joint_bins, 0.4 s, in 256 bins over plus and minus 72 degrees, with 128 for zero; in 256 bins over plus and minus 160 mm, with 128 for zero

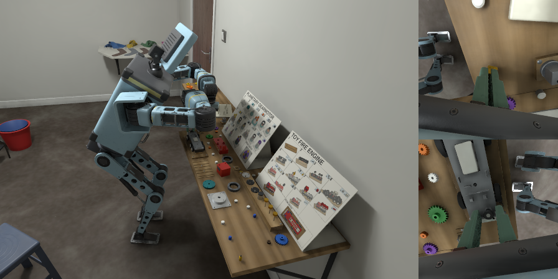R joints 125 19 -91 131 -88 89 6, 320 -40 74, 2 -1 -100, -97 -26 -2, 23. L joints 121 47 -95 121 86 -85 -27, 437 186 28, 0 0 -100, 98 -20 0, 3. Torso joints 341. Base. Camera 375 -1481 871, 3 86 -51, 100 -2 4

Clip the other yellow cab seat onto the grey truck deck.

129 147 131 130 132 131 109 54 137 118 133 130 140 122 173 0 129 128 128 128
